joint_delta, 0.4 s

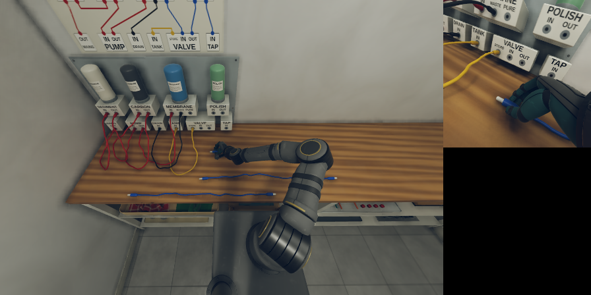R joints 37 72 56 112 12 -30 -39, 535 190 833, 15 48 -86, 98 5 20, 9, tips 15 28 104, 20 49 105, 6 50 105. Torso joints 572. Base. Head 0 52. Camera 14 158 1538, 61 0 -79, 0 -100 0

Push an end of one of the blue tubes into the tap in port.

R505456512518537499507491t500520492i498489496m500491496
